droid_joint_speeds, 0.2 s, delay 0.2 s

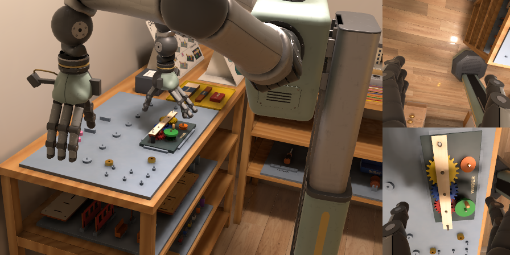R joints 100 56 -117 119 -71 -3 -21, 428 -282 106, -2 1 -100, -99 13 2, 126, tips 0 -74 145, 23 103 129, 0 73 147, -23 103 129. L joints 151 59 -142 114 -83 26 -137, 447 392 326, 0 0 -100, 0 -100 0, 126, tips 0 76 145, 23 -74 147, 0 -74 147, -23 -74 147. Torso joints 794. Base. Camera 48 1259 806, 16 -89 -43, -98 -21 6

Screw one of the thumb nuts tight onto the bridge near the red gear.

[-0.04, -0.20, 0.03, -0.07, 0.02, 0.02, -0.16, 0.10, 0.000, 0.039, -0.001, 0.000, 0.000, 0.000, 0.000, -0.032, 0.000, 0.000, 0.000, 0.000, 0.00, 0.00, 0.00, -0.01, 0.00, 0.00, 0.00, 0.00, 0.000, 0.000, 0.000, 0.000, 0.000, 0.000, 0.000, 0.000, 0.000, 0.000, 0.000, 0.000, 0.000, 0.000, 0.000, 0.00]
